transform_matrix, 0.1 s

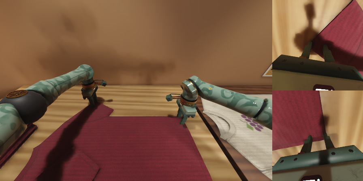R 573 -240 14, 0 -1 -100, 100 0 0, 38. L 699 267 18, 0 0 -100, -100 0 0, 38. Base. Head 0 36. Camera 211 0 462, 81 0 -58, 0 -100 0
right matrix: -0.003 1.000 -0.002 0.573 1.000 0.003 -0.007 -0.240 -0.007 -0.002 -1.000 0.014; gripper: 0.038
left matrix: -0.004 -1.000 0.004 0.699 -1.000 0.004 -0.002 0.267 0.002 -0.004 -1.000 0.018; gripper: 0.038
base: 0.000 0.000 0.000
head: 0.001 0.620

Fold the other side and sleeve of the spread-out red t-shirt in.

right matrix: -0.003 1.000 -0.002 0.573 1.000 0.003 -0.008 -0.240 -0.008 -0.002 -1.000 0.011; gripper: 0.037
left matrix: -0.003 -1.000 0.006 0.699 -1.000 0.003 -0.002 0.267 0.002 -0.006 -1.000 0.016
